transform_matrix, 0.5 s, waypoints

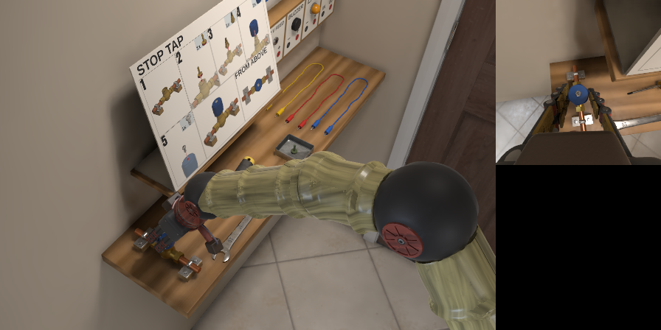R 592 -179 93, 46 -15 -88, -31 -95 0, 41. Camera 206 371 1040, 23 -63 -74, -93 -37 3
matrix: 0.832 -0.312 0.458 0.592 -0.272 -0.950 -0.153 -0.179 0.483 0.003 -0.876 0.093; gripper: 0.041

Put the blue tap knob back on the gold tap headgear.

matrix: 0.833 -0.312 0.457 0.592 -0.272 -0.950 -0.153 -0.179 0.482 0.003 -0.876 0.093; gripper: 0.054
